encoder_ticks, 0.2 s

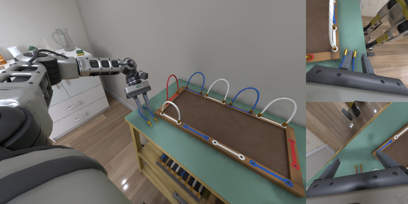R joints -2 134 6 132 -53 64 -109, 300 -290 1054, 0 0 -100, 56 83 0, 110. L joints 81 69 -95 87 -50 81 -101, 394 295 923, -24 -63 -74, -94 35 0, 28. Torso joints 417. Base. Head 35 41. Camera 108 49 1298, 61 44 -66, 58 -81 0
2021,3577,2115,3548,1447,2774,804,110,2967,2835,963,3036,1482,2974,895,28,417,0,0,2048,2452,2519

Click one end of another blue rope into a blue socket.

2022,3577,2115,3549,1447,2774,804,110,2922,2810,942,3019,1477,2922,859,28,417,0,0,2048,2451,2519
